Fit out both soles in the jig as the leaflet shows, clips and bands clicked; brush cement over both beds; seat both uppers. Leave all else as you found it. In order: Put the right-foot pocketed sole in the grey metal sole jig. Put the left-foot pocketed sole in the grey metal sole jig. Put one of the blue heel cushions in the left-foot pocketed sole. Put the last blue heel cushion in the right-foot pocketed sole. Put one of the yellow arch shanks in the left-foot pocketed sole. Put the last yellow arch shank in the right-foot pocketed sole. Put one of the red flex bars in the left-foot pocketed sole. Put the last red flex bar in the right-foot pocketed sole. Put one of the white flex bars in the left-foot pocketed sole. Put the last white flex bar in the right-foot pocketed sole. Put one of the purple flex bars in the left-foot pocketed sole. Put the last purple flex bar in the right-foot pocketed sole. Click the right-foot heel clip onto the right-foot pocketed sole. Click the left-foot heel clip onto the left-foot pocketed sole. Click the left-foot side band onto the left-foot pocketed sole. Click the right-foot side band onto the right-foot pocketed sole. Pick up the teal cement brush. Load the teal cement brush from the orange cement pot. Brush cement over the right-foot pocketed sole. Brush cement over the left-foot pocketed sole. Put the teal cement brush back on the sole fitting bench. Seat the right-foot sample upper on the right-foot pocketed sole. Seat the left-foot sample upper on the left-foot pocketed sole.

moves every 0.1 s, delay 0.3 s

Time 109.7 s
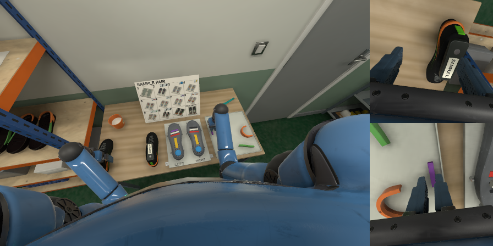C560 R550703354500600500402500481016e552650274 L389680293492599508402494481094e446652236 E490560

R499517501500502500500
R499517500
R500513500
R500507500
hold
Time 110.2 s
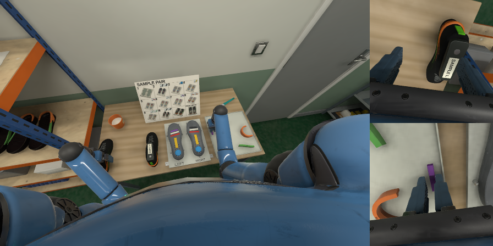C560 R550708354500600500401500483016e552650274 L389680293492599508402494481094e446652236 E490560

hold
R500500500500500500484
hold
hold
hold
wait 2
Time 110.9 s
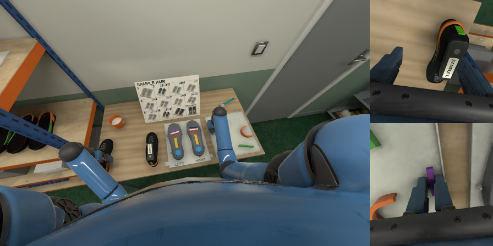C560 R550710354500600500401500483016e552650274 L389680293492599508402494481094e446652236 E490560

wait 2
R495488500500493500500
R488477501500485500500
R482478503500478500500
R477483503500472500500
R475486503500470500500
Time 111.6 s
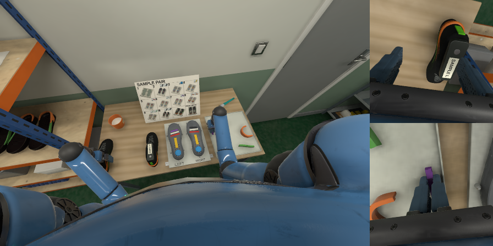C560 R548707354500600500403500475009e551650275 L388680292492599507402494481094e446652236 E490560

R475489504500470500500
R475493504499469500500
R475496504500469500500
R475497503500469501500
R475498503500469501500
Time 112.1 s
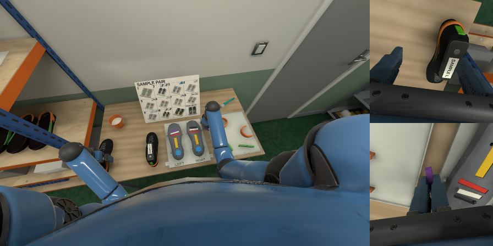C560 R535698356500600500430501429009e548649278 L389680293492599508402494481094e446652236 E490560

R475499504500470500500
R476501503500471500500
R479504503500474500500
R484506502500480500500
R492504501500489500500
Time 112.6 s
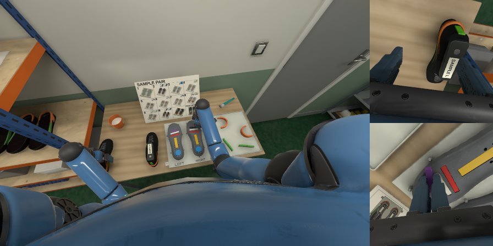C560 R521698358500600500482500402009e544647283 L388680293492599508402494481094e446652236 E490560

R497501500
R500500500
hold
hold
hold
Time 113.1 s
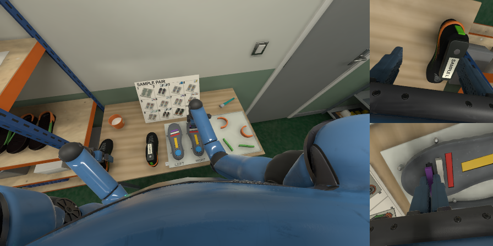C560 R515700359500600500507500400009e542647284 L389680292492599508402494481094e446652236 E490560

R500504500
R500509499500500501500
R500509499
R500507500
hold
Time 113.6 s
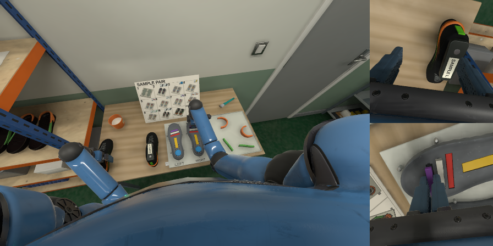C560 R516702359500600500506500400009e543647284 L389680293492599508402494481094e446652236 E490560

hold
hold
R500500499500500500515
R500500499500500500506
hold
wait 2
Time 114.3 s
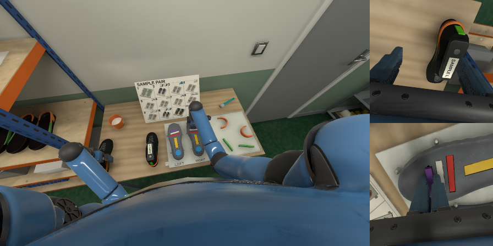C560 R516704359500600500506500400009e543647283 L389680293492599508402494481094e446652236 E490560

hold
R506493501500504500510
R516482503500510500500
R527479506500518500500
R539483508500525500500
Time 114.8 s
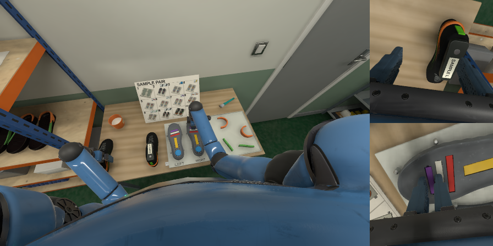C560 R516703359500600500506500400015e543647283 L389680293492599508402494481094e446652236 E490560

R545488509500529500500
R547492510500531500500
R547494511500531499500
R546496511500531499500
R546497510500531500500
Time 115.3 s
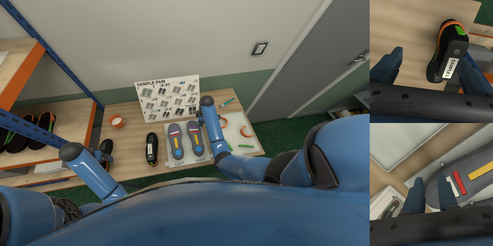C560 R535694363499600501463500407025e548647285 L388680293492599508402494481094e446652236 E490560

R546499510500531500500
R546502510499531499500
R547504510499530499500
R542508508500527500500
R533512507501522500500
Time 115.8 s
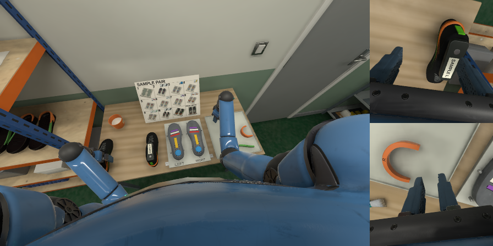C560 R561693369499600500417500444025e556645291 L389680293492599508402494481094e446652236 E490560

R521511505500514499500
R509505502500506499500
hold
hold
hold
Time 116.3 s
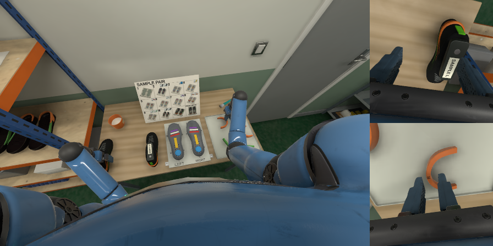C560 R578698373500600500402500482025e561642295 L388680292492599508402494481094e446652236 E490560

hold
R499510502500498500500
R499520504500496500500
R499520503500496500500
R500514501
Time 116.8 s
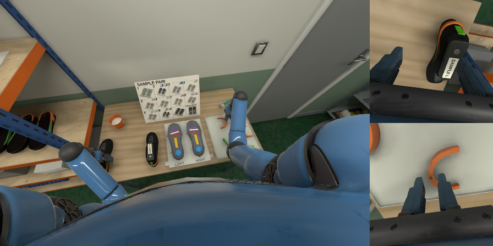C560 R578698373500600500402500481025e561642295 L389680293492599508402494481094e446652236 E490560

R500507500
R500502500
hold
R500500500500500500475
hold
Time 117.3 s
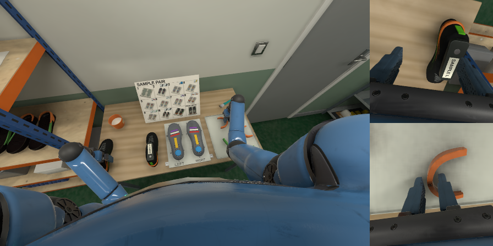C560 R578707374500600500403500477025e561642296 L388680292492599507402494481094e446652236 E490560

hold
hold
hold
hold
hold
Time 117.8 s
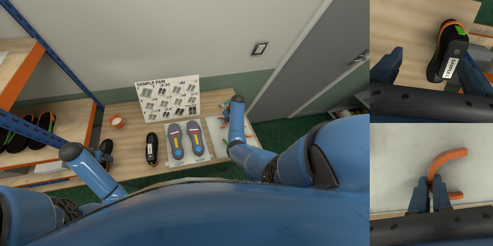C560 R578707374500600500403500477012e561642296 L388680292492599508402494481094e446652236 E490560

hold
R496488494500504500500
R490476487500509500500
R481476477500516500500
R473482468500522500500
R470486463500525500500
R469488462500527501500
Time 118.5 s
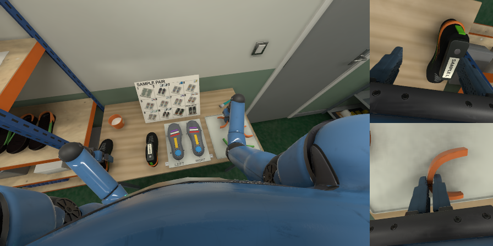C560 R575700370500600500401500487012e559645289 L388680292492599507402493481094e446652236 E490560

R469490462499527501500
R469492462499527501500
R469494462499527501500
R469494461499527501500
R469495461500527500500
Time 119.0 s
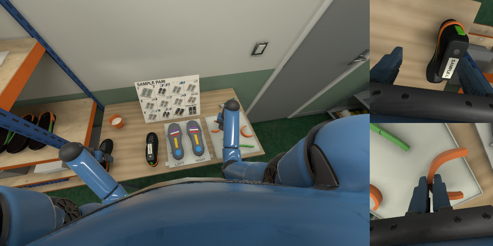C560 R559693350500600501406500535012e553651270 L389680293492599507402494481094e446652237 E490560

R469496461500527500500
R469497461499527501500
R469499462499528501500
R469502462500528501500
R470504463500526501500
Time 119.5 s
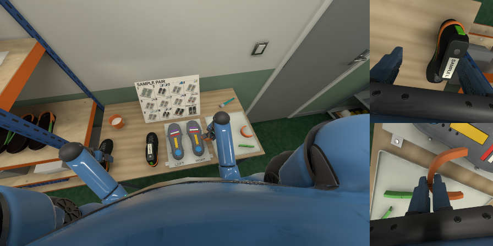C560 R542690329501600501436500577011e553651250 L389680293492599507402494481094e446652237 E490560

R475507469500521501500
R482510478499515501500
R490508488499509501500
hold
hold
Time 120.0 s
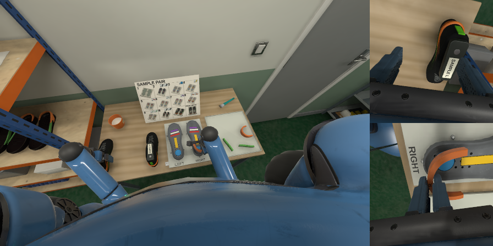C560 R527692310500600501477499597011e561650239 L389680293492599508402494481094e446652237 E490560

hold
R501501500500499499500
R501503500501498499500
R501505500
R501507500
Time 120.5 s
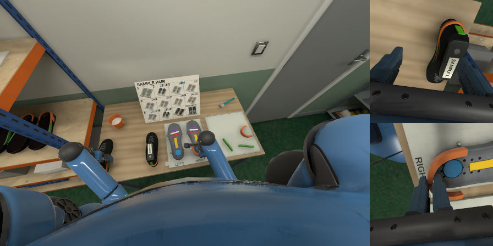C560 R525694308500600500482500598011e561649238 L388680292492599507402494481094e446652236 E490560

R500507500
R500507500
R500508500
R500507500
R500504500
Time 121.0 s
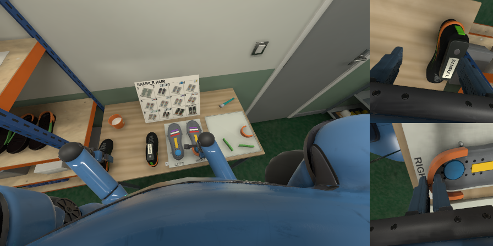C560 R525697308500600501480499598011e562649238 L388680293492599508402494481094e446652236 E490560

hold
R500501500
R500500500
hold
R500499500
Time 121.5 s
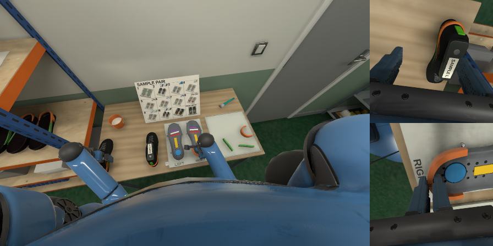C560 R525699309500600501480499598011e562649238 L388680293492599508402494481094e446652237 E490560

hold
hold
R500500500500500500515
R500500500500500500507
hold
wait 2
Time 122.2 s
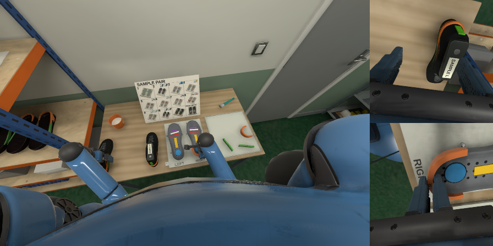C560 R525699308500600500480500598011e562649238 L388680293492599508402494481094e446652236 E490560

hold
R504493502500502500506
R511482506500506500500
R522479512500512500500
R535485519500519500500
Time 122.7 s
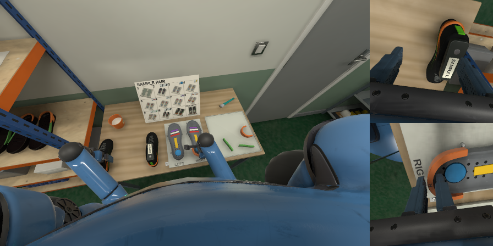C560 R526698309500600500481500598018e561649238 L389680293492599508402494481094e446652236 E490560

R542491522500523499500
R544494524500524499500
R545497524500525500500
R545498524500525500500
R545499524500524499500
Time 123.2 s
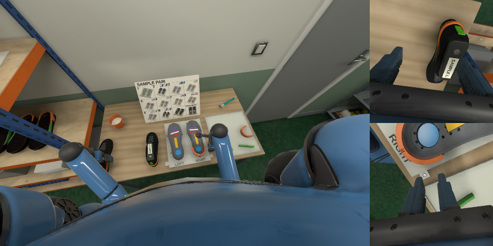C560 R545691319500600500517500599024e554650242 L389680293492599508402494481094e446652237 E490560

R546500524500524499500
R546501525500525499500
R545502525500525499500
R545504524500525499500
R545505524500525499500
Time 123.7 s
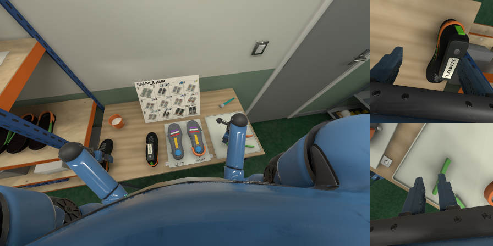C560 R570690332499600500560500580024e553652257 L389680293492599508402494481094e446652236 E490560

R545506525500524499500
R544508525500524499500
R539511521501522500500
R530514516501517500500
R519512510500510499500
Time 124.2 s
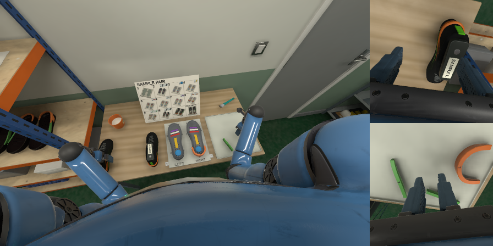C560 R594693346500600499590501544024e561649275 L388680293492599508402494481094e446652236 E490560

R507505505500504499500
R501501501
hold
hold
R499510500501499500500
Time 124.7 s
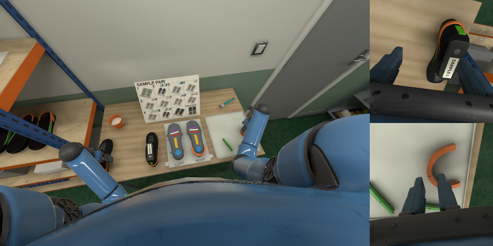C560 R603698351500600500596500528024e566647281 L388680292492599508402494481094e446652236 E490560

R498521500501498500500
R499521500
R500514500
R500507500500500499500
hold
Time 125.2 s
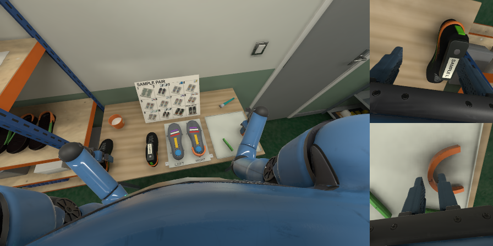C560 R603705351500600501595500530024e565647280 L388680293492599508402494481094e446652236 E490560

hold
R500499500500500500475
R500500500
hold
hold
hold
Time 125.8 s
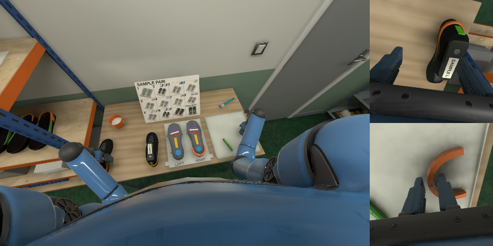C560 R603707351500600500595499530024e565648280 L388680293492599508402494481094e446652236 E490560

hold
hold
hold
R492488497500497500500
R483478493500493500500
R470479487500489500500
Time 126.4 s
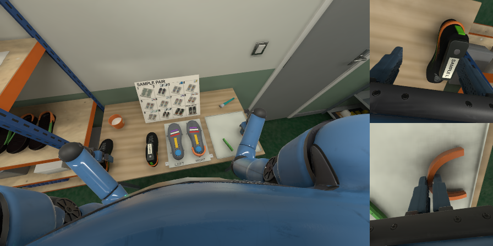C560 R603707351500600500595499530012e565648280 L388680293492599508402494481094e446652236 E490560

R460484482500485500500
R455488479499483501500
R455491479499483501500
R455493480500483501500
R454493480500482501500
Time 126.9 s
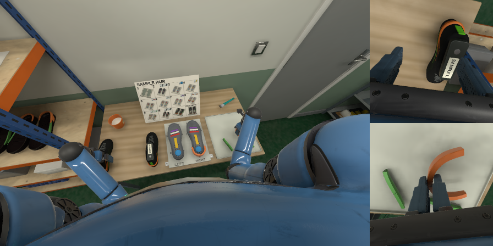C560 R586697343501600501586499551012e557651269 L389680293492599507402494481094e446652237 E490560

R454494480499482500500
R454495480499483500500
R454495480500483501500
R454495480500482501500
R454495479499482501500
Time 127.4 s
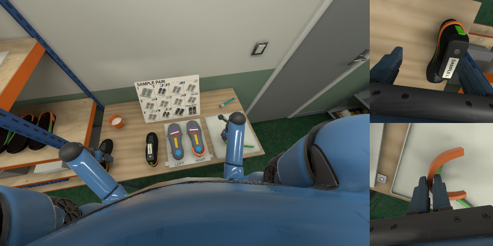C560 R560693332501600501565499576012e552652254 L388680293492599507402493481094e446652236 E490560

R454495479499482501500
R453496480500482501500
R453497480500483501500
R454498480499483501500
R454499480499482500500
